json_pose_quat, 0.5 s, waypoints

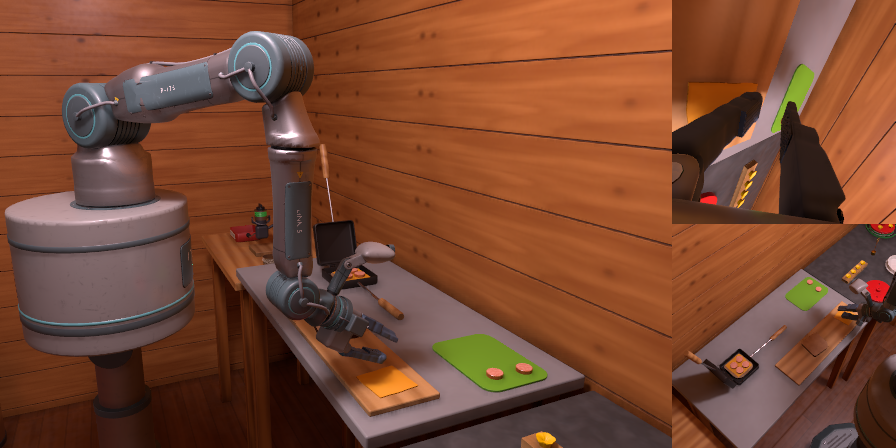R 552 -219 86, 79 26 -56, 52 20 83, 28. Base. Camera 250 -1153 568, 20 95 -24, 98 -21 0
{"arm": {"position": [0.552, -0.219, 0.086], "rotation": [0.281, 0.506, 0.723, 0.378], "gripper": 0.028}, "base": [0.000, 0.000, 0.000]}

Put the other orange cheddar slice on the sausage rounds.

{"arm": {"position": [0.550, -0.252, 0.068], "rotation": [0.273, 0.529, 0.711, 0.375]}}
